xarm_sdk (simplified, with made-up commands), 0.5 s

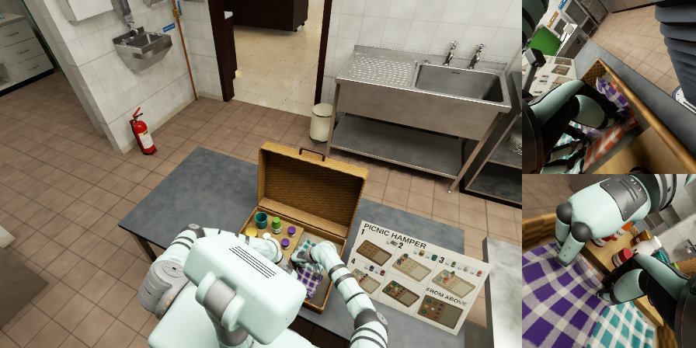R 446 28 835, 0 0 -100, 0 100 0, 0, tips 13 29 105, 19 41 105, 3 42 106. L 364 28 837, 0 0 -100, 0 100 0, 0, tips 13 -30 105, 19 -42 105, 3 -42 106. Base. Camera -100 -138 1944, 62 36 -70, 46 -89 -5
right.set_servo_cartesian([445.9, 28.3, 835.3, -180.0, -0.1, -180.0])
right.set_gripper_position(2)
right.move_thumb(12.9, 28.5, 105.4)
right.move_index(18.6, 40.8, 105.1)
right.move_middle(3.2, 41.8, 105.6)
left.set_servo_cartesian([364.3, 27.5, 837.0, -180.0, -0.1, 179.9])
left.set_gripper_position(0)
left.move_thumb(12.7, -30.1, 105.2)
left.move_index(19.3, -41.7, 105.4)
left.move_middle(3.0, -42.1, 105.8)
base.move(0.0, 0.0, 0.0)

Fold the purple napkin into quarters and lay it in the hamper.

right.set_servo_cartesian([446.8, 28.7, 833.2, -180.0, 0.0, -180.0])
right.set_gripper_position(0)
right.move_thumb(14.9, 50.7, 96.9)
right.move_index(16.0, 28.9, 99.6)
right.move_middle(4.1, 36.6, 102.5)
left.set_servo_cartesian([364.3, 28.5, 833.7, -180.0, -0.1, 179.9])
left.move_thumb(14.7, -51.3, 96.7)
left.move_index(15.8, -29.1, 99.2)
left.move_middle(4.0, -35.8, 101.8)
base.move(0.0, -0.1, 0.0)
